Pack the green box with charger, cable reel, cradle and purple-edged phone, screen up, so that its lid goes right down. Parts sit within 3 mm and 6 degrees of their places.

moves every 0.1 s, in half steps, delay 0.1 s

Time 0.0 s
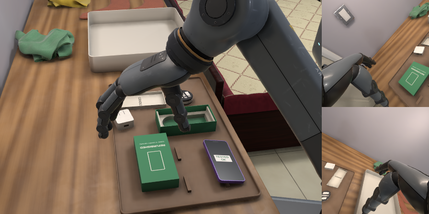C536 R510555479500600499401500511096t517487622i529606624m506607625r482607621e573552544 L496583358500600499599499488096t517513622i529394623m506393625r482393621e577590312

hold
B495500500
B482500500
B467500500
B455500500
B449500501
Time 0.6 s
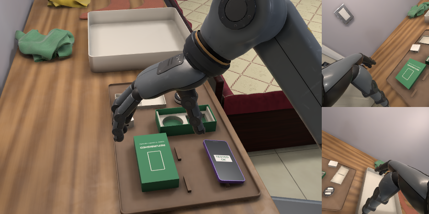C536 R518556478500600499401500511096t517487622i529606623m506607625r482607621e580552543 L504583357501600499599499488096t517513622i529394623m506393625r482393621e584590311

B451500501
B460500500
B474500500
hold
hold
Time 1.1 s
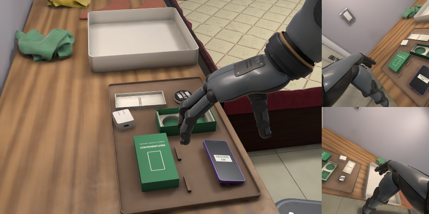C536 R541555475499600499401499511096t517487622i529606623m506607625r482607621e603552540 L527582354500600499599500488096t517513622i529394623m506393625r482393621e607590308

hold
hold
hold
hold
hold
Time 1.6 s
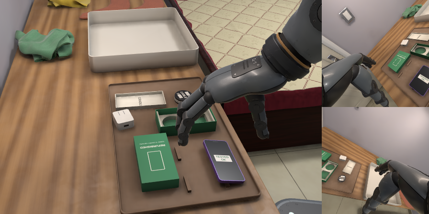C536 R540555475500600499401500511096t517487622i529606623m506607625r482607621e603552540 L526583354500600499599500488096t517513622i529394623m506393625r482393621e607590308

hold
hold
hold
hold
Lm500510501r500504501
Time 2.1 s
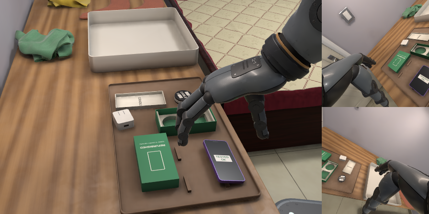C536 R540555475500600499401500511096t517487622i529606623m506607625r482607621e603552540 L526583354500600499599500488096t517513622i529394623m506393625r482393621e607590308

Lm500534493r502523499
Li500501500m500555472r505557482
Lm500549458r504559457
Lm500526463r502538452
hold
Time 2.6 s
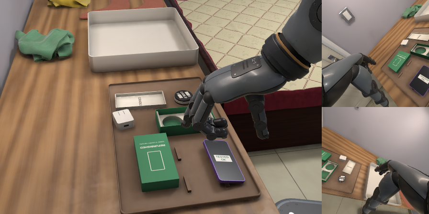C536 R539555475500600499401500511096t517487622i529606623m506607625r482607621e603552540 L526583355500600499599499488073t517513622i529395624m506453591r487456591e607590308

R500500500 Lm500502493r500502488
Lm500501495r500500494
L500500502t500496501i499509501m500500496r500499495
L495498508500498500500t500491502i499514502
L486496519500494500500t500490501i499515501
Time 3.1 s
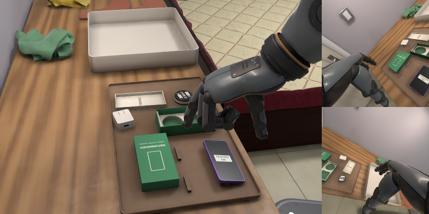C536 R539555475500600499401500511096t517487622i529606623m506607625r482607621e603552540 L525583355500600499599499488066t517511623i528401624m506456576r487460567e607590308

L474496536500490500500t500488500i499513500
L465498553500486500500t500488500i499511500
L456502564500482500500t500488500i500505500
L451508572500480502500t500493500i500505500
L449518573500478502500t500495500
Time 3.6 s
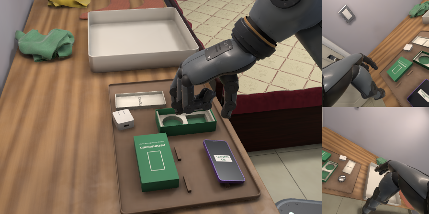C536 R539555475500600500401500511096t517487622i529606623m506607625r482607621e603552540 L516583367501600499600499501039t517492624i527418625m506456575r487460567e596584312

L449530575502478502500t500496500
L449542575502480502500
L449552575500480502500t500497500i500501500
L449556575500480502500t500499500i500504500
L449558575502478502500t500501500i500501500
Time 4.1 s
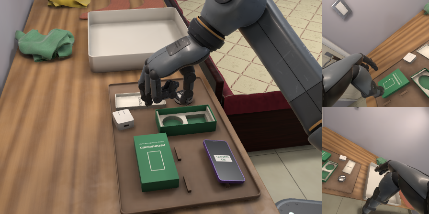C536 R539555475500600500401500511096t517487622i529606623m506607625r482607621e603552540 L502593387501600499598499521032t517487623i526421625m506456575r487460567e579585327

L451558574502478502500t499499500
L451558576500480502500i500498500
L449558575500480502500t500499500
L449558573500480502500
L453558570502480502500
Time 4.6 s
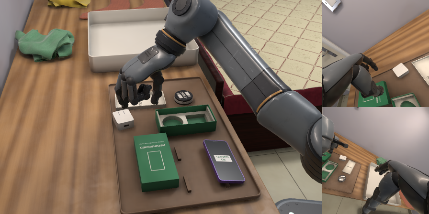C536 R539555475500600500401500511096t517487622i529606623m506607625r482607621e603552540 L488608407501600499591499541031t517486623i526421625m506456575r487460567e568588348

L458554562502482502500
L467546547500486502500
L479538532500490500500
L491528515
L495516506
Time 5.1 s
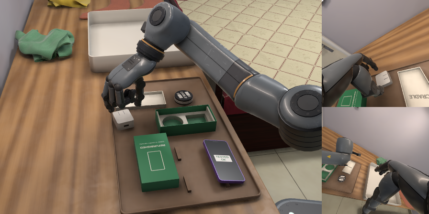C536 R539555475500600499401500511096t517487622i529606623m506607625r482607621e603552540 L479620420501600499585499553032t517486624i526421625m506456575r487460567e563589368

hold
hold
hold
L500504498
L499510494502498502500
L499518494e501504494
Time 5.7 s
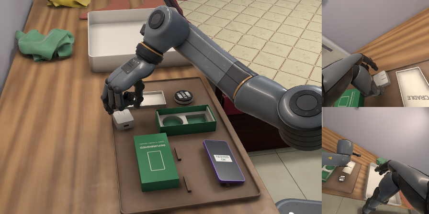C536 R539555475500600499401500511096t517487622i529606623m506607625r482607621e603552540 L479622420501600499585500553032t517486624i526421625m506456575r487460567e564589369

L498522498t500497500i500503500e500502496
L500520500t500492500i499508500
L500514500t500498500i500502500
Lt500494499i499505499m500500498r500500499
Lt500492499i499508499m500500497r500500497
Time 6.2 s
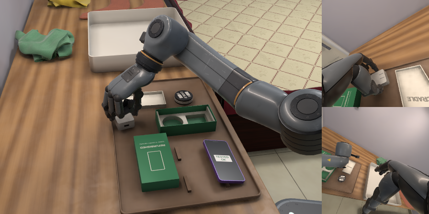C536 R539555475500600499401500511096t517487622i529606623m506607625r482607621e603552540 L478627419500600500585500553025t517482624i526426625m506456575r487460567e564591368

Lt500489498i499510498m500500497
Lt501490499i499510498m500500497r500500497
Lt502489499i499510498m500500497r500500497
Lm500500497r500500497
Lm500500497r500500497
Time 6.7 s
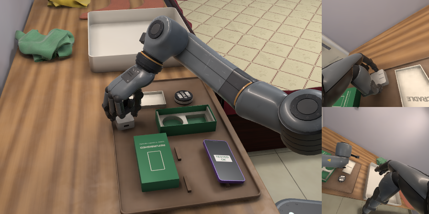C536 R539555475500600499401500511096t517487622i529606623m506607625r482607621e603552540 L478627419500600500585500553022t516480623i526428625m506456571r487460562e564591368

Lm500500497r500500497
hold
Lm500500497r500499498
L506494501500504500500
L512486501500512500500
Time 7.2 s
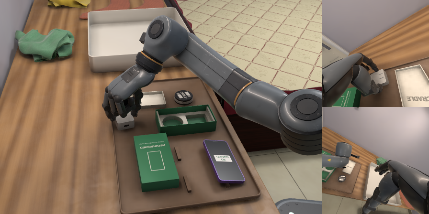C536 R539555475500600499401500511096t517487622i529606623m506607625r482607621e603552540 L478627419500600500585500553022t516480624i526427625m506456566r487459558e564591368

L522474500500526500500m500499498r500499499
L532462499500538500500
L544460500500548500500
L550464501500558498500
L554478501500562498500
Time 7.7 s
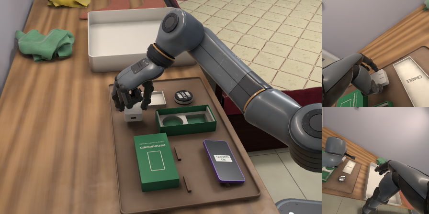C536 R539555475500600499401500511096t517487622i529606623m506607625r482607621e603552540 L485620419499600500596501528023t516480624i526427625m506455563r487458557e566592357

L556488501500564498500e527500430
L556496501500564498500e528498434
L556498501502564498500e530498441
L556500501502564498500
L556500499500564500500
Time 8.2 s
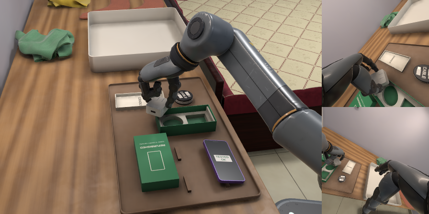C536 R539555475500600499401500511096t517487622i529606623m506607625r482607621e603552540 L500616420500600500595500469023t516480624i526427625m506455563r487458557e573592339

L556500499500566500500
L554498501500564498500
L552500501500562498500
L550500501500558498500
L542504502502548498500
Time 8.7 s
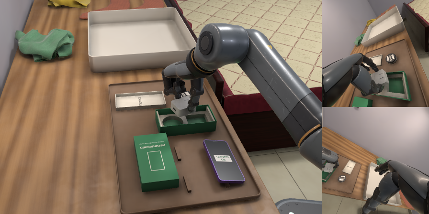C536 R539555475500600499401500511096t517487622i529606623m506607625r482607621e603552540 L515616420499600500561500421023t516480624i526427625m506455563r487458557e579590329

L530506501502538498500
L518510500500524498500
L508512501500512498500
L504510500
L502506500
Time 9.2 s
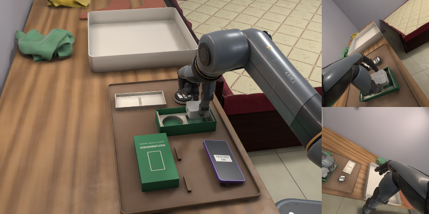C536 R539555475500600499401500511096t517487622i529606623m506607625r482607621e603552540 L523619420500600500535500406023t516480624i526427625m506455563r487458557e581589327

L500502500
hold
hold
hold
L500500500t503490498r500499499
L500504500500498500500
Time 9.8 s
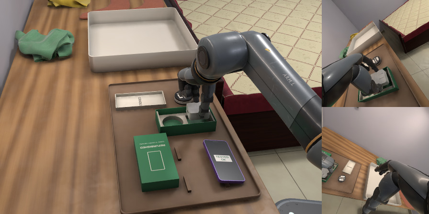C536 R539555475500600499401500511096t517487622i529606623m506607625r482607621e603552540 L523619420501600500534500406023t516480624i526427625m506455563r487458557e581590327

L500510498498496500500
L500514498498496500500
L500512500
L500508500
hold
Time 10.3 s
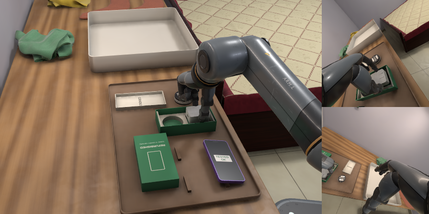C536 R539555475500600499401500511096t517487622i529606623m506607625r482607621e603552540 L522622420501600500537499407023t517480623i526427625m506455563r486457556e582591327

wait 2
L500502500t501495499i500505499
Lt500501500i500501500
Li500499500
Lt500501500i500498500
L502500500t500502500i500498500
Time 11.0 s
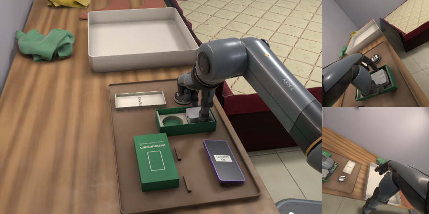C536 R539555475500600499401500511096t517487622i529606623m506607625r482607621e603552540 L522623420501600500537499407025t517482623i526426625m506455563r486457556e582591327

Li500498500
L500492502t500502500m500500501r500500501
L497486506500502500500t500504500i500497500
L494480518500510500500t500508500i501493500m500501504r500502504
L491478535500520500500t500506500m500501507r500501505
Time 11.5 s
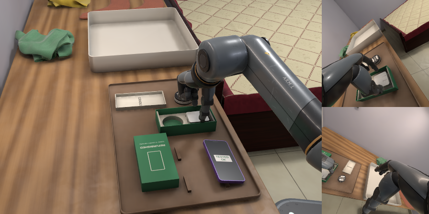C536 R539555475500600499401500511096t517487622i529606623m506607625r482607621e603552540 L522621421501600500536499407029t517484623i526424625m506455564r486457557e581590327

L485486555500530500500m500501508r500501505
L479496568500538500500r500501505
L479506576500540502500m500500504r500501505
L481514574500540502500r500501504
L484516561500534502500
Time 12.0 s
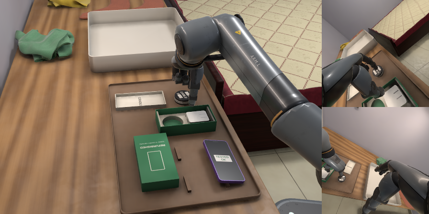C536 R539555475500600500401500511096t517487622i529606623m506607625r482607621e603552540 L518619436501600500508500400037t517490623i527418625m506456573r487459564e570589343

L488516545500524500500m500500501
L494514524502512500500
L497510508
L500504500500502502500
L500500500
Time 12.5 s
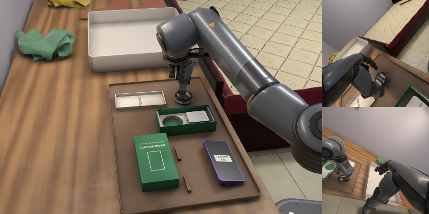C536 R539556475500600499401500511096t517487622i529606623m506607625r482607621e603552540 L515623446500600500489500401037t517490623i527417625m506456575r487460567e566589355

L500498502500500500500
hold
hold
L500500498
hold
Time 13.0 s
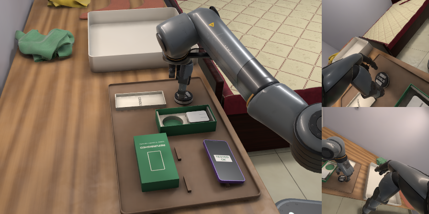C536 R539555475500600499401500511096t517487622i529606623m506607625r482607621e603552540 L515623446500600500488500401037t517490623i527417625m506456575r487460567e565589356

L500500498
hold
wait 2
L500504500
L500510502
L500518502
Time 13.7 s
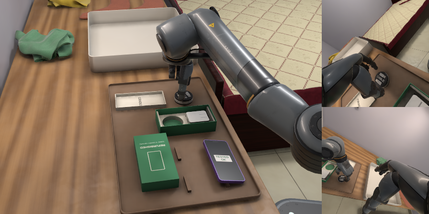C536 R539555475500600499401500511096t517487622i529606623m506607625r482607621e603552540 L515623446500600500488500401037t517490623i527417625m506456575r487460567e566589355

L500524500t500498500i500503500
L500520500t500492500i500505500
L502514500t500490500
Lt500497500i500505500
Lt500498500i500505500
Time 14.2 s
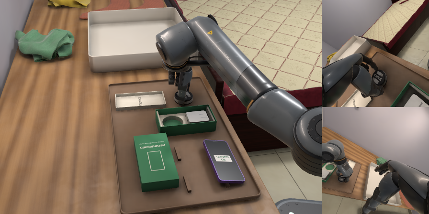C536 R539555475500600499401500511096t517487622i529606623m506607625r482607621e603552540 L515628446500600500488500401029t517484623i526421625m506456575r487460567e566591356

Lt500501500i500501500
Lt501495499i500504499m500500499r500500499
Lt501491499i500508499m500500497r500500497
Lt501490499i499509499
Lt501489499i499510499m500500497r500500497
L500500500i499511499m500500497r500500497
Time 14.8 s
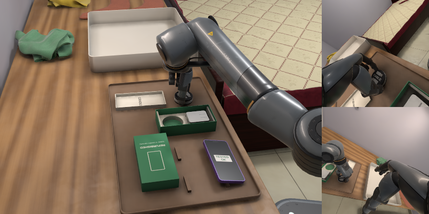C536 R539555475500600499401500511096t517487622i529606623m506607625r482607621e603552540 L515628446500600500488500401026t517483623i526424625m506456572r487460564e566591356

Li499511498m500500497r500500497
L500498500m500500497r500500497
L498492498
L497480492500502500500m500500497r500499497
L491466469500510500500
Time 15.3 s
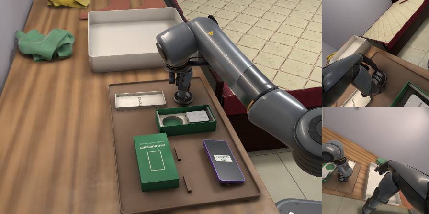C536 R539555475500600499401500511096t517487622i529606623m506607625r482607621e603552540 L515628446500600500488500401026t516483624i526425625m506456568r487460560e566591356

L483456444500520500500t502489498m500500497r500499498
L478462419500530500500
L473474405500536500500
L473488407498536500500m500499498r500499499
L477500421498530498500
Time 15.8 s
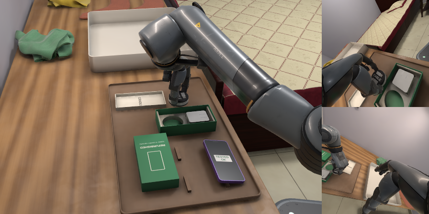C536 R539555475500600499401500511096t517487622i529606623m506607625r482607621e603552540 L511619430499600501468500405026t516482623i526425625m506456565r487458557e566586351

L485510448498520498500
L493514473498510500500
L499512490
L500508498
hold
